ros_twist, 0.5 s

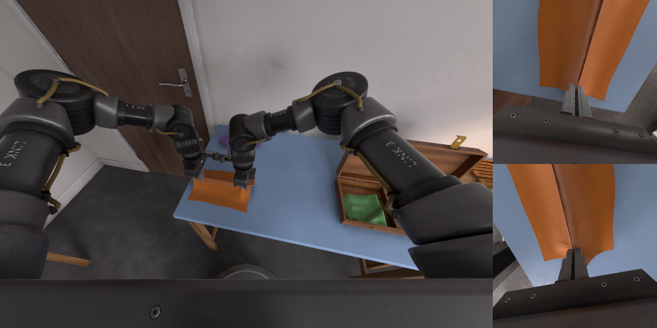R 477 11 58, 0 0 -100, 98 -21 0, 3. L 520 193 58, 0 0 -100, -98 21 0, 3. Base. Head 0 52. Camera 126 0 646, 62 0 -78, 0 -100 0

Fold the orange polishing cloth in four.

right_twist: {linear: {x: 0.021, y: -0.026, z: 0.077}, angular: {x: 0.01, y: 0.00, z: 0.11}}
right_gripper: {position: 0.002}
left_twist: {linear: {x: 0.002, y: -0.022, z: 0.078}, angular: {x: -0.01, y: 0.00, z: 0.11}}
left_gripper: {position: 0.002}
cmd_vel: {linear: {x: 0.000, y: 0.000}, angular: {z: 0.000}}
head: {pan: 0.00, tilt: 0.00}
